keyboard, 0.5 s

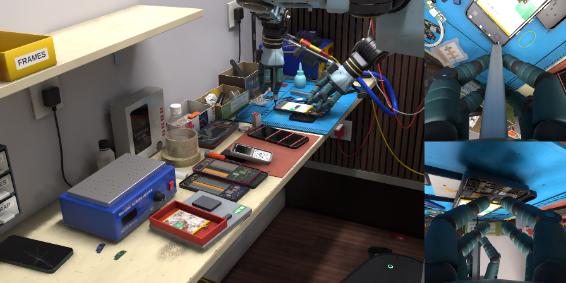R 277 602 1542, -71 70 5, -8 0 -100, 12, tips 19 -14 131, 19 15 131, -19 15 131, -19 -15 131. L 142 568 1591, -9 100 1, 19 3 -98, 7, tips 19 13 131, 19 -10 131, -19 -5 130, -19 5 130. Base. Camera 645, -2 42 91, 100 5 0

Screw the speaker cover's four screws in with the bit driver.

R> z4 thumb 0 -1 0 L> a1 r10 s2 q7 x7
